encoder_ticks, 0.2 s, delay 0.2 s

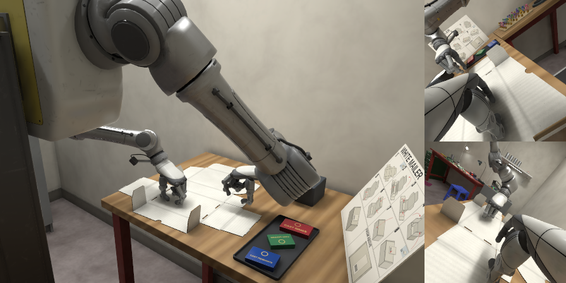R joints 24 35 -35 83 93 -66 -74, 542 -173 50, -4 26 -96, 0 97 26, 24, tips 15 23 122, 17 79 124, 7 47 81, -11 43 72. L joints 27 30 -62 95 61 -49 -39, 473 38 3, 0 -1 -100, 1 100 -1, 14, tips 16 -29 119, 18 -71 120, 7 -47 78, -11 -44 70. Torso joints 914. Base. Camera -362 -635 618, 80 49 -34, 52 -85 1
2321,2450,1655,2987,3108,1302,1208,24,15,23,122,17,79,124,7,47,81,-11,43,72,2358,2391,1342,3128,2740,1488,1609,14,16,-29,119,18,-71,120,7,-47,78,-11,-44,70,914,0,0,2048

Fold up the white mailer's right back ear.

2455,2343,1646,2663,3139,1236,1076,25,15,23,122,17,79,124,7,47,81,-11,43,72,2352,2389,1339,3120,2736,1494,1604,23,15,-23,122,17,-77,124,7,-47,78,-11,-44,70,913,0,0,2048
